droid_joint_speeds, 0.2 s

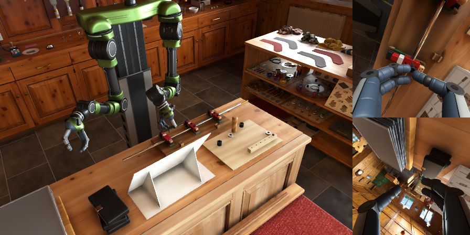R joints 50 -10 136 0 -38 -144, 434 -557 1146, 77 -32 -55, -9 80 -60, 41, tips 0 -30 145, 12 29 147, -12 29 147. L joints -50 4 117 -39 -102 -124, 393 -41 982, 1 0 -100, 93 36 1, 1, tips 0 10 130, 12 -9 131, -12 -7 130. Torso joints 690. Base. Camera 1503 -664 1967, -69 43 -58, 56 83 -6

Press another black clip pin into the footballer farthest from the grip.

[0.00, 0.00, 0.00, 0.00, 0.00, 0.00, 0.67, 0.000, 0.000, 0.000, 0.000, 0.000, 0.000, 0.000, 0.000, 0.000, -0.09, 0.00, -0.04, 0.01, 0.00, 0.08, 1.00, 0.000, 0.000, 0.000, 0.000, 0.000, 0.000, 0.000, 0.000, 0.000, 0.000, 0.000, 0.000, 0.00]
